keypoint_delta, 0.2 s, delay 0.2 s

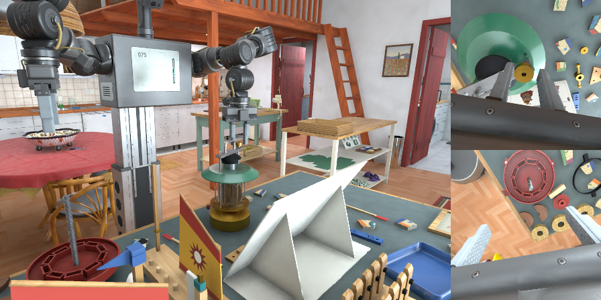R -384 90 617, 0 100 0, 44 0 -90, 110. L 47 207 955, 0 100 0, 95 0 31, 35. Base. Camera 490, 0 24 97, 100 0 0

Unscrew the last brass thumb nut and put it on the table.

R499500500 L499476500499499465500499535 B500500500
